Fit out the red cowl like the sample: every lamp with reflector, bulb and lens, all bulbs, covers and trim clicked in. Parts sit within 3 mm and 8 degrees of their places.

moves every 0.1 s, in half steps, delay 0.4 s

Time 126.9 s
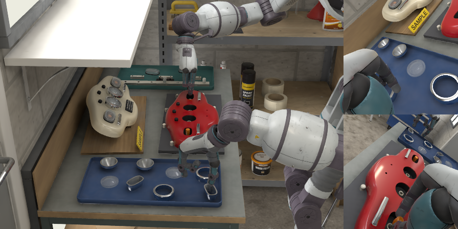C528 R514709690500600500494500400000t521543653i524572655m509556578e603659780 L514711551500600500588500452041t522484653i521400655m508446593e645674514

R502510500
R502510500
R500508500
R500510500
R502512500
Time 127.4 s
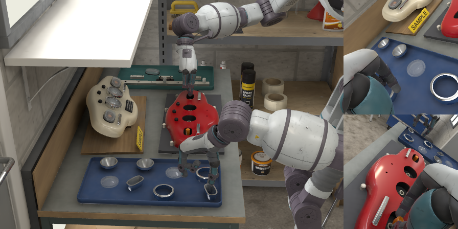C528 R514709690500600500494500400000t521543653i524572655m509556578e603659780 L514711551500600500588500452041t522484653i521400655m508446593e645674514

hold
Rt504512497
hold
hold
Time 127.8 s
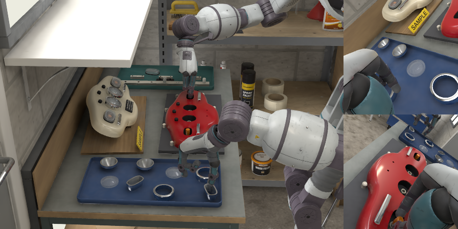C528 R514712690500600500494500400000t521543653i524572655m509556578e604660780 L514711551500600500588500452041t522484653i521400655m508446593e645674514

R500498500t501507498i500494498
Rt499500500i500501500
R500496500
Rt500499500
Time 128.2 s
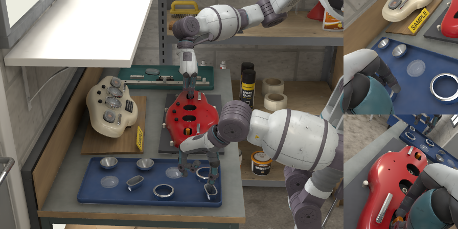C528 R514713690500600500494500400000t522543653i524572655m509556578e604660780 L514711551500600500588500452041t522484653i521400655m508446593e645674514

Ri500500499
R500496500t501499500i500501500
R500490500t501498499i500503500
R500482500
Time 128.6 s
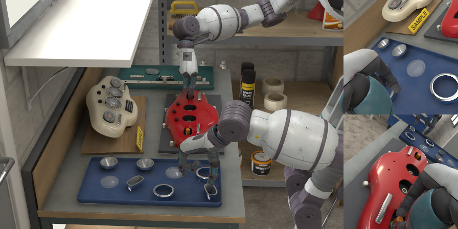C528 R514712690500600500494500400003t521542653i524574655m509556578e604660780 L514711551500600500588500452041t522484653i521400655m508446593e645674514

R500478500t500499500m500500502
R498476502i499501500m500499506
R488478505m500496507
R480484507m500500506
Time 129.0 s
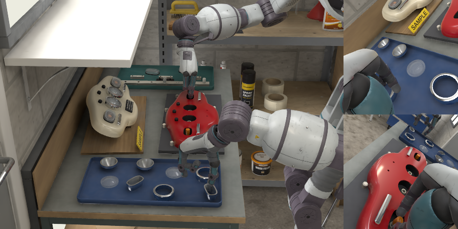C528 R514711690500600500494500400005t522541653i524575655m509556578e604660780 L514711551500600500588500452041t522484653i521400655m508446593e645674514

R484492505m500500504
Rm500500503
Rm500500503
Rm500500503
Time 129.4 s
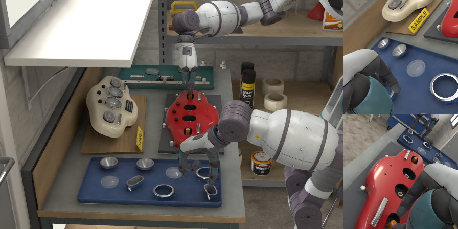C528 R513706691500600500494500400006t522540653i524577655m509554584e602658781 L514711551500600500588500452041t522484653i521400655m508446593e645674514

Rm500500503e502510494
Rm500500503e509528479
R500500498m500501503e517546461
Re519554451
